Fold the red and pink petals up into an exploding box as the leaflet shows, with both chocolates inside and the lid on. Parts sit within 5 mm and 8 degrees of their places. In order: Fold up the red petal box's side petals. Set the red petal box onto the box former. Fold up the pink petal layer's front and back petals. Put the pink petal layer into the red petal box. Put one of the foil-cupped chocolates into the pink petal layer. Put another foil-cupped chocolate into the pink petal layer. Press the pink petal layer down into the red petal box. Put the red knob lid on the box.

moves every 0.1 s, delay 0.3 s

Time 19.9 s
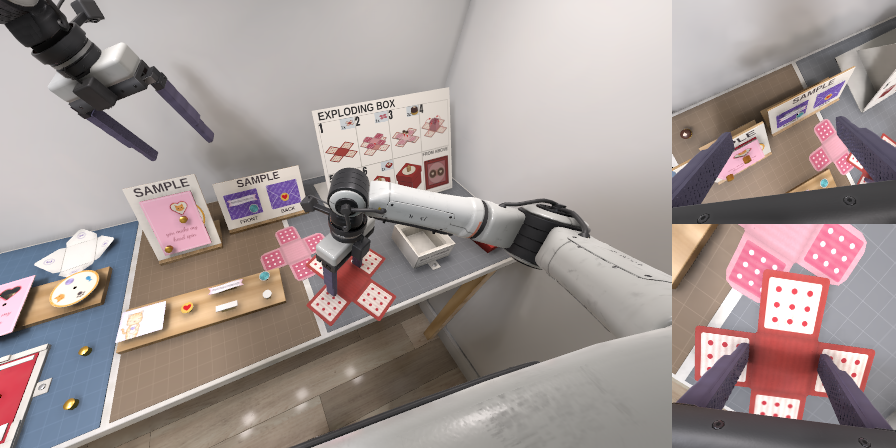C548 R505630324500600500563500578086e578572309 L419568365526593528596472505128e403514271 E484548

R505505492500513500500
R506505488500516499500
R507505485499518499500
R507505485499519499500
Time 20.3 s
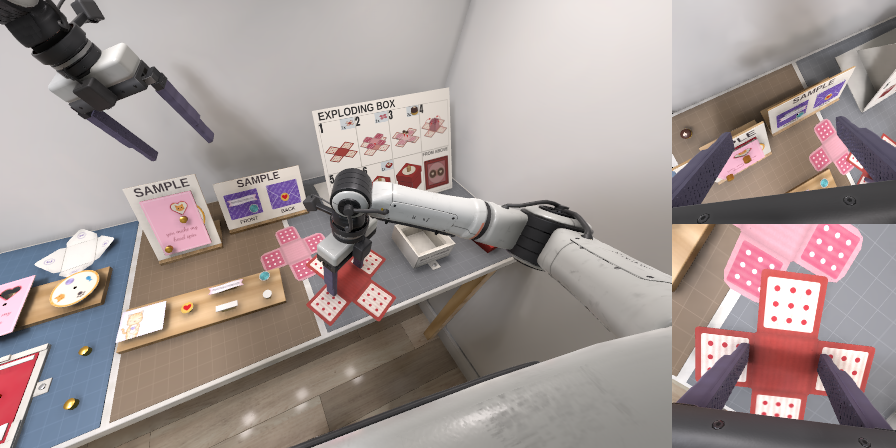C548 R506630323499600501570500571086e580572308 L419568365526593528596472505128e403514271 E484548

R508505486500519499500
R508505485500519499500
R508505485499518499500
R507505487499516499500
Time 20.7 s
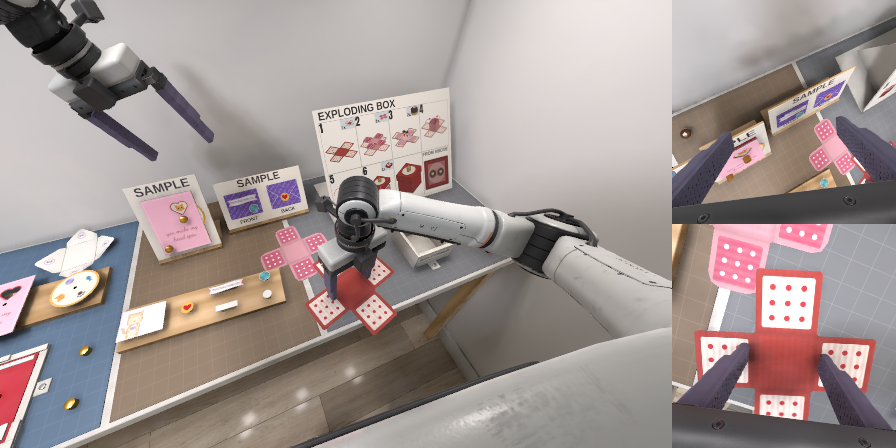C548 R508630318499600501587500550086e582575306 L419568365526593528596472505128e403514271 E484548

R506505490499513499500
R504505493499508499500
hold
hold
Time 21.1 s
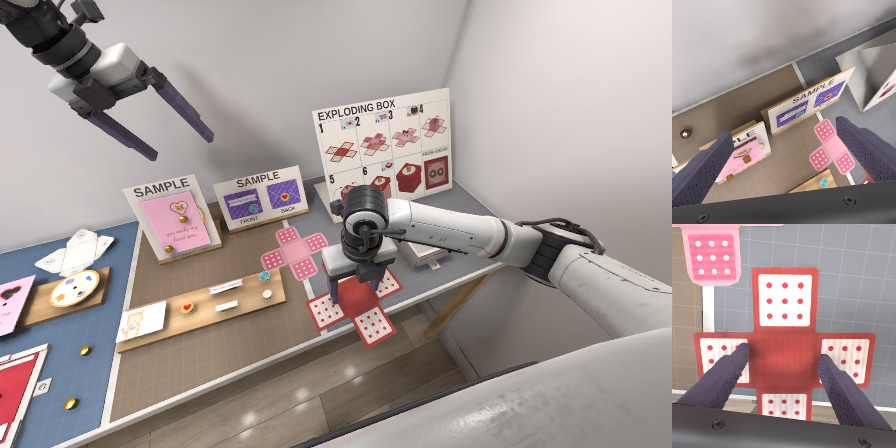C548 R511630313500600501596500528086e584577304 L419568365526593528596472505128e403514271 E484548

hold
R503498495e503494503
R505493490499499500500e506488505
R509493481500496500500e511491501
R513497470500492500500
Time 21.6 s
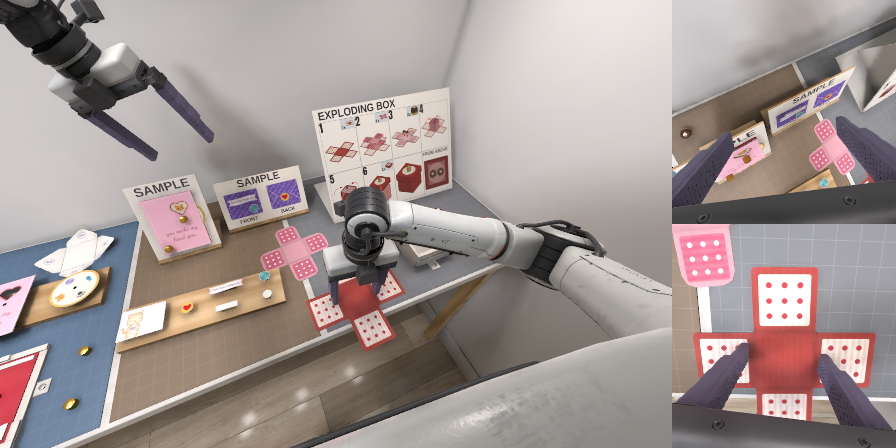C548 R511630313500600501596500526086e585576304 L419568365526593528596472505128e403514271 E484548

R515500466500491500500
R514502468500492500500
R509507479499495499500
R504510491
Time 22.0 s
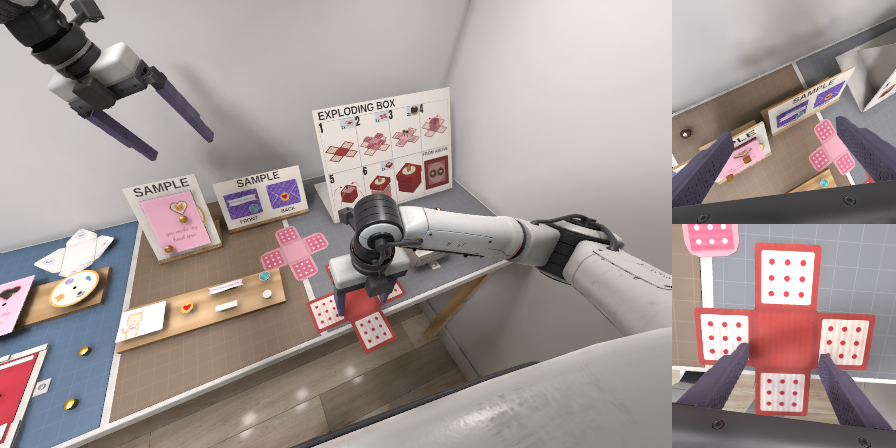C548 R516628301500600501593500536086e590574302 L419567365526593528596472505128e403513271 E484548

R501508497
R500503499500500500500
hold
R500500500500500500496
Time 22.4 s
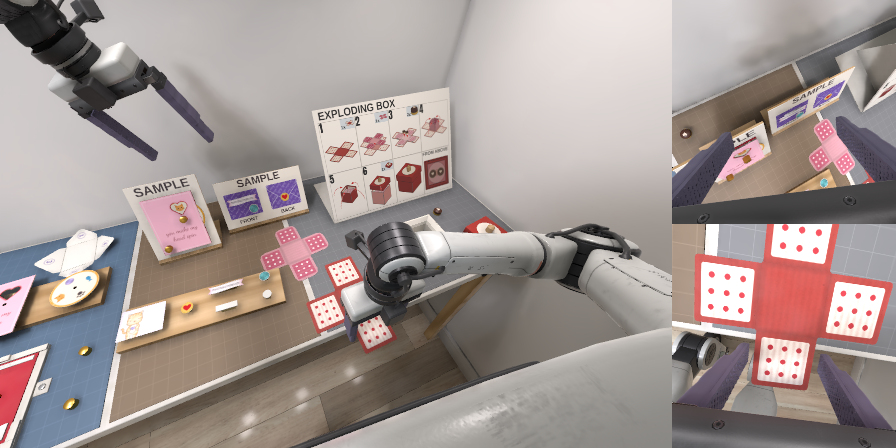C548 R519631295500600500592500540086e593576300 L419568365526593528596472505128e403513271 E484548

hold
hold
R500500501500500500496
hold
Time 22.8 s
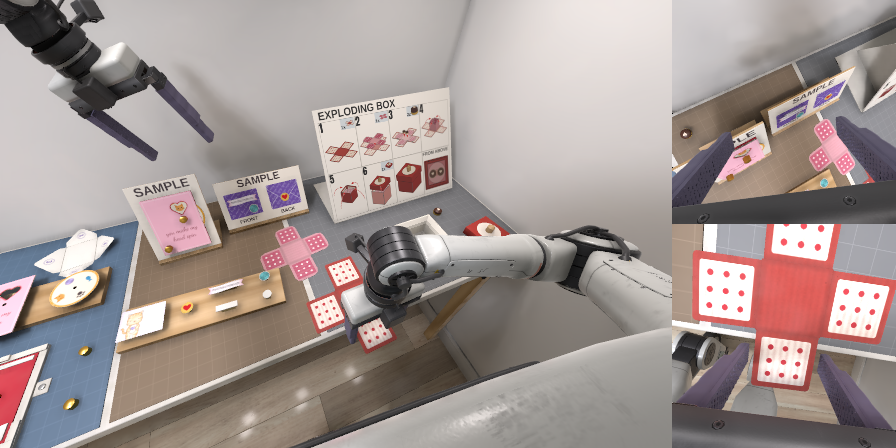C548 R519632295500600500592500540083e593576300 L419568365526593528596472505128e403513271 E484548

R499500500500500500496
hold
R500500500500500500496
hold
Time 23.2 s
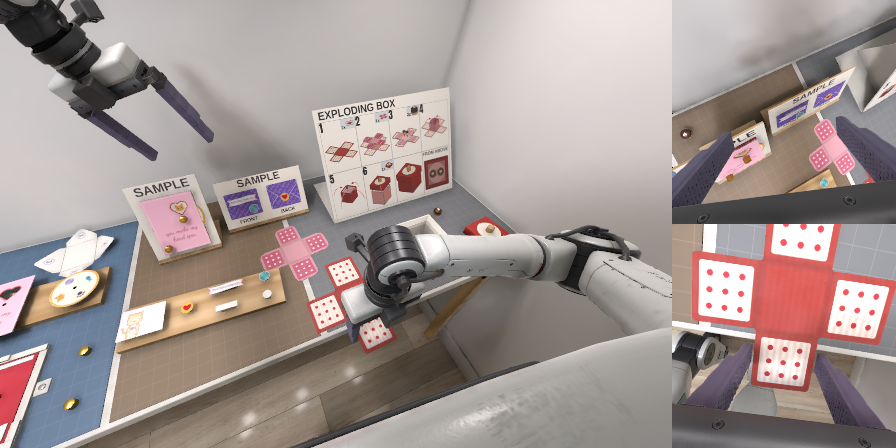C548 R519632295500600500592500540075e593576300 L419568365526593528596472505128e403513271 E484548

R500500500500500500496
hold
R500500500500500500496
hold
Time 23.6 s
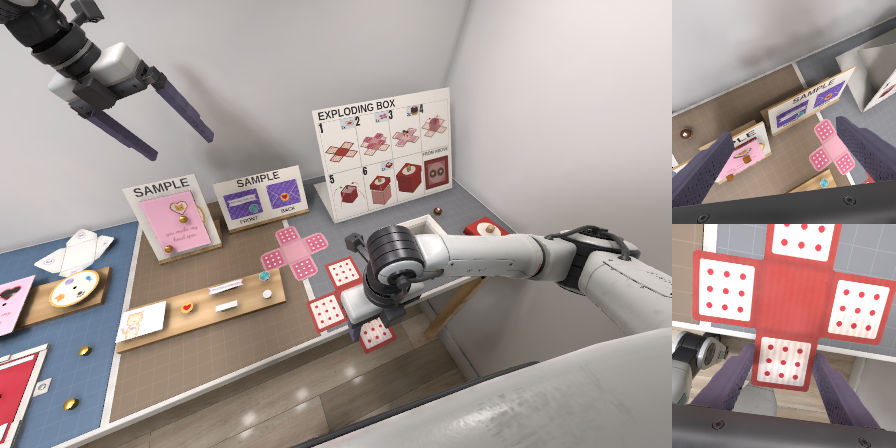C548 R519632295500600500592500540072e593576300 L419568365526593528596472505128e403513271 E484548

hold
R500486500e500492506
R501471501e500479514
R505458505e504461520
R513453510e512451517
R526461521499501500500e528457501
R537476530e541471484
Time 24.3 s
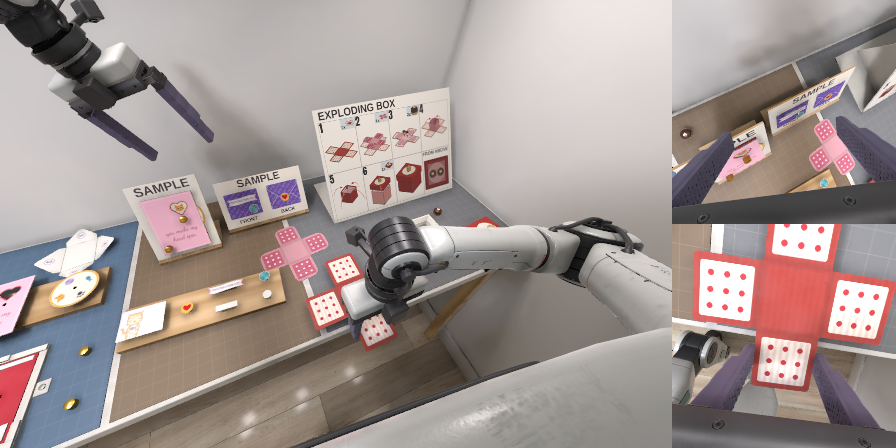C548 R520621296500600501592500540072e593567305 L419568365526593528596472505128e403514271 E484548

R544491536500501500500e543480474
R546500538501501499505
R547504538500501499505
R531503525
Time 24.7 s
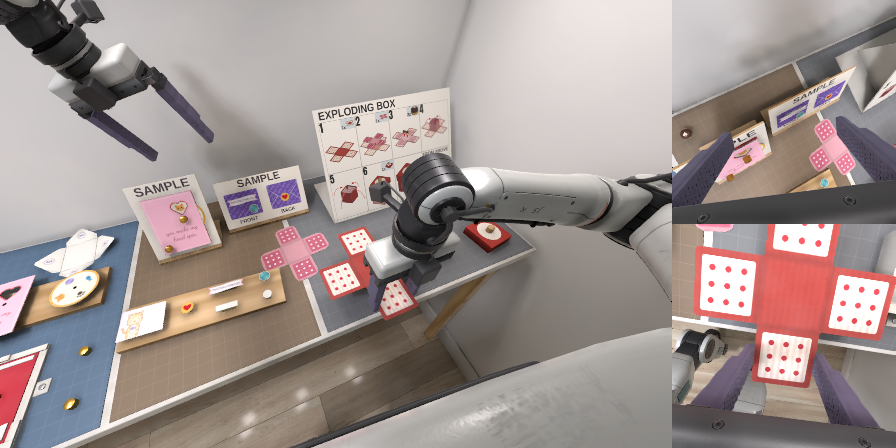C548 R531609306499600500592501539068e608552301 L419568365526593528596472505128e403514271 E484548

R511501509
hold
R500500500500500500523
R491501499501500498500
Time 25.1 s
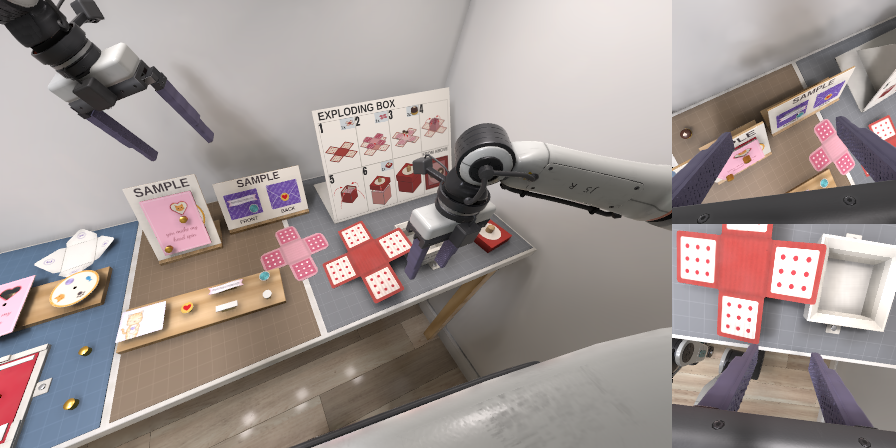C548 R547610319500600499593501538063e617548293 L419568365526593528596472505128e403513271 E484548

R477503498502500495500
R462506497504500490500
R454506497508501485500e432505549
R458504497508500486500e433492542
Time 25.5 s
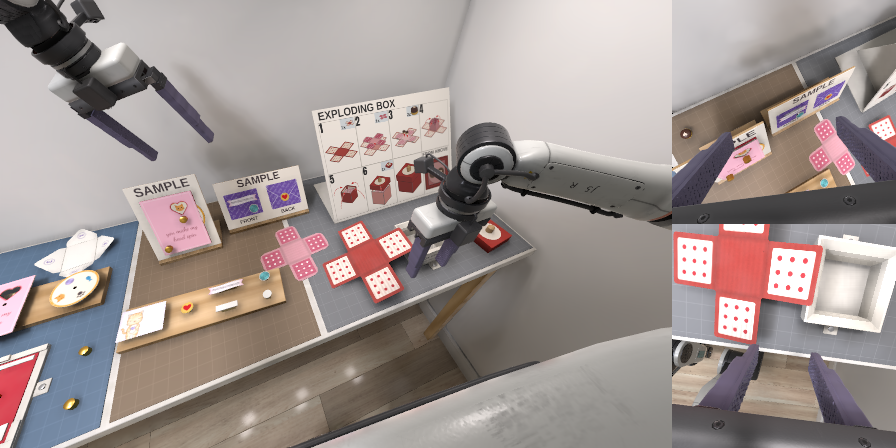C548 R544610318502600501593498538079e612551298 L419568365526593528596472505128e403513271 E484548

R468503498505500492500e451488526
R481503498502500497500e474494512
R493501499e490497504
hold
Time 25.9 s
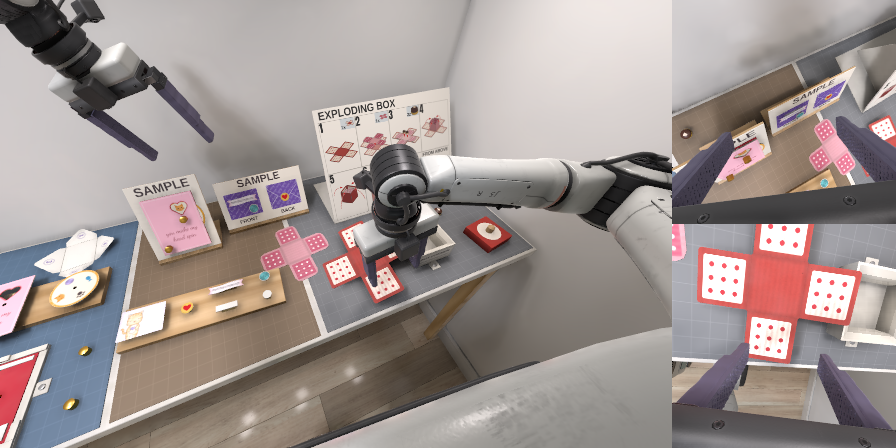C548 R525613317521597510590476536086e586550314 L419568365526593528596472505128e403513271 E484548

hold
R500502500
R503515502e504497499
R506527503e507499498
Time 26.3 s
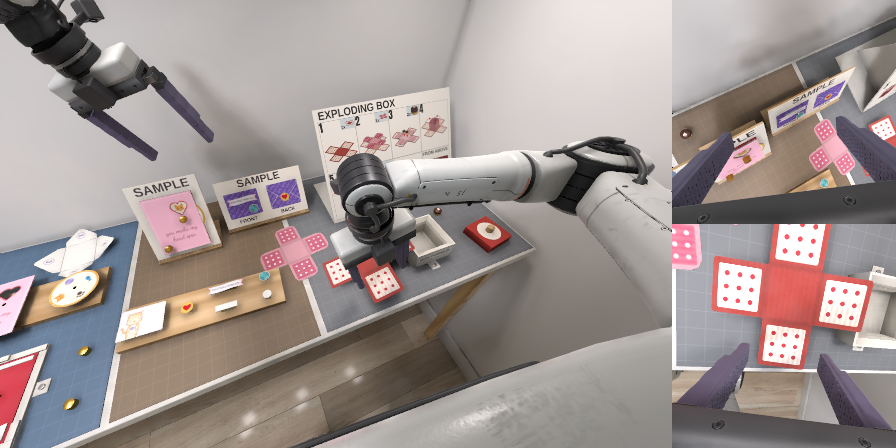C548 R523613317522597511590475536086e583549315 L419568365526593528596472505128e403513271 E484548

R506528503e507505497
R505523502500500501500
R503515502
R502509501
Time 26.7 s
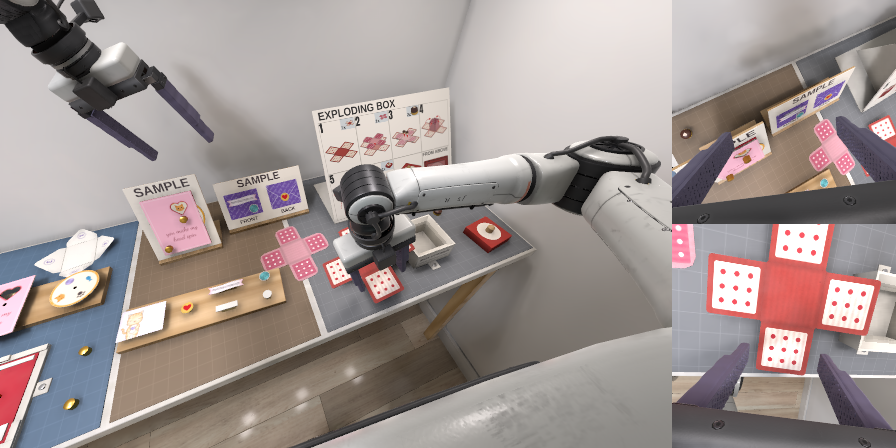C548 R525622318522597511590476536086e585550314 L419568365526593528596472505128e403513271 E484548

hold
hold
R500500500500500500495
hold
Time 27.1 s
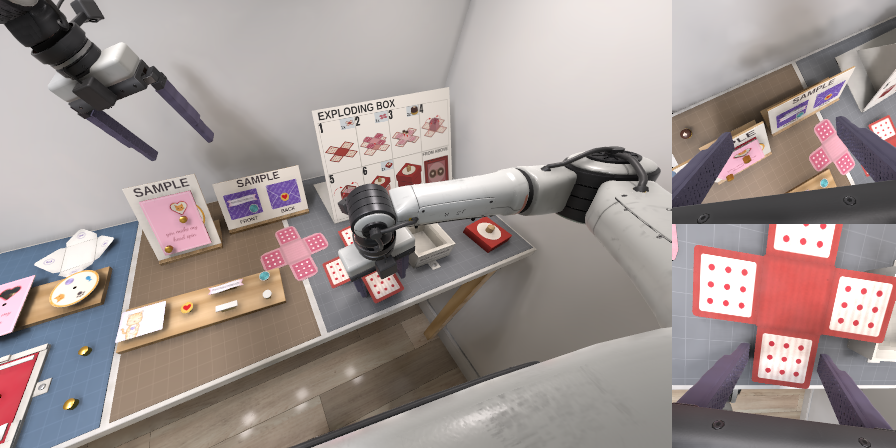C548 R526627318521597511590476536086e587552314 L419568365526593528596472505128e403513271 E484548

hold
R500500500500500500495
hold
R500500500500500500495
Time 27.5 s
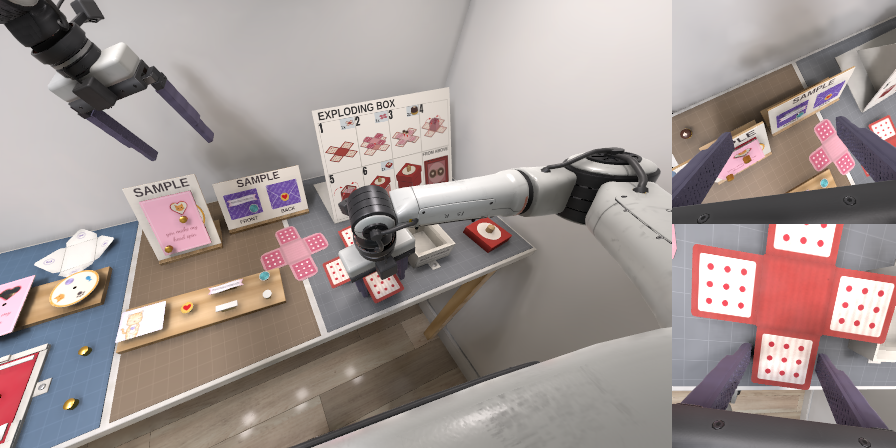C548 R526627318521597511590476536081e587552314 L419568365526593528596472505128e403513271 E484548

hold
R500500500500500500495
hold
R500500500500500500495
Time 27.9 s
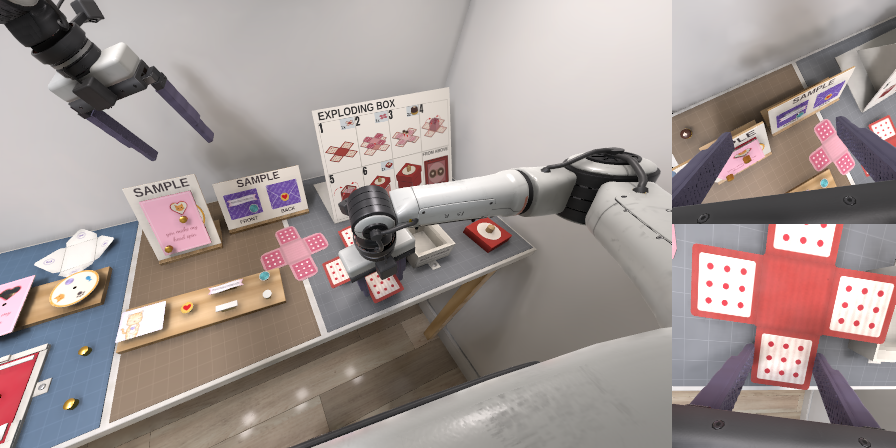C548 R526627318521597511590476536072e587552314 L419568365526593528596472505128e403513271 E484548

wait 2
R500485500
R504470501
R519465507498500504500
R536470513496500507500
R548482517494500510500
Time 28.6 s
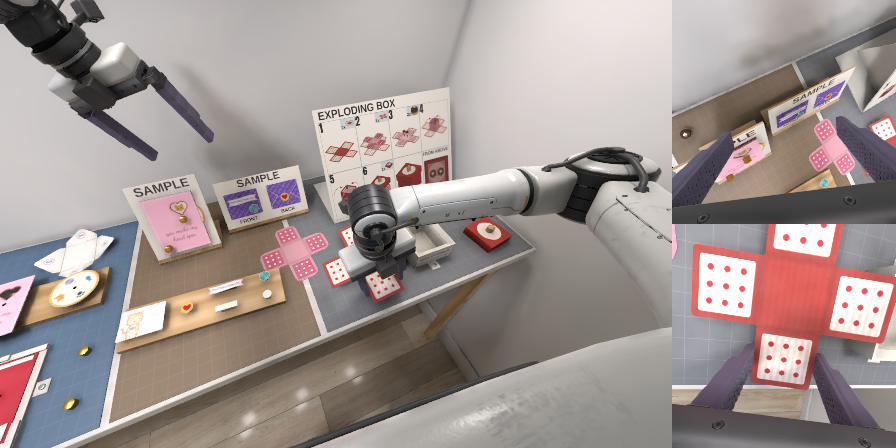C548 R527620318521597511590477536072e588549314 L419568365526593528596472505128e403513271 E484548

R552493518493500512500
R551499518494500510500
R547501517496500507500
R534504512
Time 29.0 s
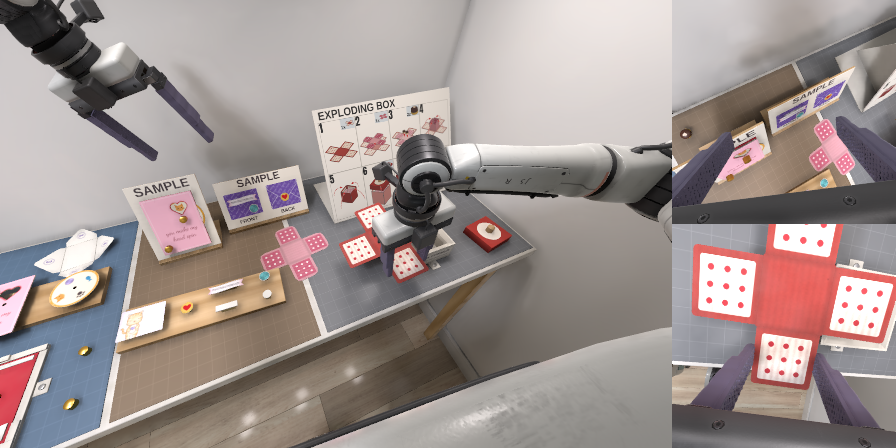C548 R545612325506600503592493538072e612543299 L419568365526593528596472505128e403514271 E484548

R521505508500500501500
R510503504
hold
hold
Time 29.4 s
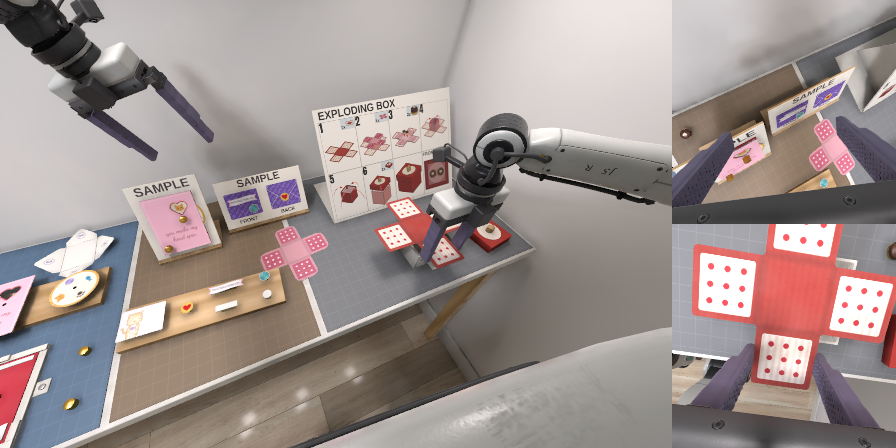C548 R560613330499600499593501538072e622541288 L419568365526593528596472505128e403514271 E484548

hold
R500508500502499501500
R501515500503499501500
R501517500
